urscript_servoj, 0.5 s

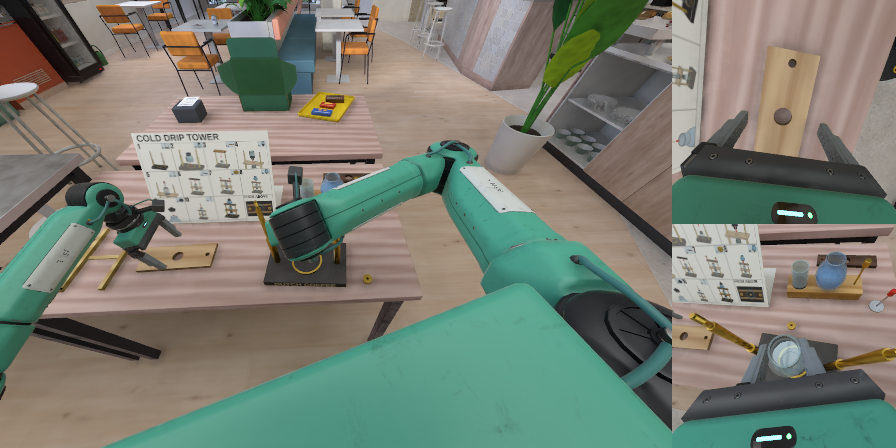R joints 78 24 -84 135 -140 111 100, 476 -47 957, 68 -3 -73, -3 -100 1, 45. L joints 50 43 -44 86 -108 99 -74, 632 317 813, -6 -20 -98, -97 25 0, 103. Torso joints 576. Base. Camera 128 -23 1362, 61 -21 -77, -33 -94 0
servoj([1.3659, 0.4200, -1.4726, 2.3539, -2.4368, 1.9323, 1.7439]) # right
rq_move(151) # right
servoj([0.8660, 0.7481, -0.7613, 1.5008, -1.8921, 1.7339, -1.2995]) # left
rq_move(16) # left
set_torso([0.576])
set_base([0.000, 0.000, 0.0000])

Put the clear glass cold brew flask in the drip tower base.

servoj([1.4391, 0.4259, -1.7323, 2.3215, -2.4865, 1.7937, 1.9299]) # right
rq_move(174) # right
set_base([0.000, 0.000, 0.0001])
